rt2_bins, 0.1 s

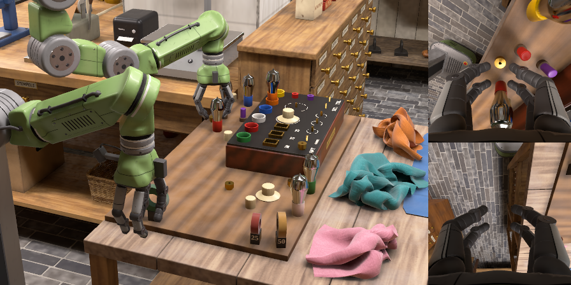R 503 -179 152, 0 0 -100, 0 100 0, 40, tips 18 -28 146, 18 28 146, -18 28 146, -18 -28 146. L 338 568 52, 3 -6 -100, 86 51 0, 31, tips 18 23 146, 18 -24 147, -18 -24 146, -18 24 146. Base. Camera 1036 -1121 821, -34 84 -43, 93 38 0

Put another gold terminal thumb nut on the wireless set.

0 128 128 128 128 128 128 174 128 128 128 128 128 128 128 128 128 128 128 128 128 128 125 128 128 128 191 128 128 128 128 128 128 128 128 128 128 128 128 128 128 128
